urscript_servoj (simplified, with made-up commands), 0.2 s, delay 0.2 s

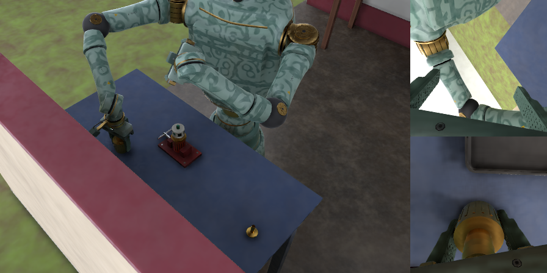R joints 103 39 -122 91 -106 72 -145, 514 -241 22, 0 0 -100, -9 -100 0, 55. L joints 85 8 -48 87 -94 114 -29, 366 -70 373, -61 -61 -51, 70 -11 -70, 110. Torso joints 320. Base. Camera 1171 455 1099, -59 -31 -75, -47 88 1
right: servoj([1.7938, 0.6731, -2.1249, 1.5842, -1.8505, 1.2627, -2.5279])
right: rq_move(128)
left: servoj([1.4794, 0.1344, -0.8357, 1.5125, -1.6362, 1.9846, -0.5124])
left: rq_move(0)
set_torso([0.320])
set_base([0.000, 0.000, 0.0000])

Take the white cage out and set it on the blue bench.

right: servoj([1.7887, 0.6677, -2.1272, 1.5768, -1.8491, 1.2641, -2.5311])
right: rq_move(141)
left: servoj([1.7167, 0.1153, -1.2276, 1.5549, -1.6881, 1.8540, -0.9689])
set_torso([0.321])
set_base([0.000, 0.000, -0.0004])
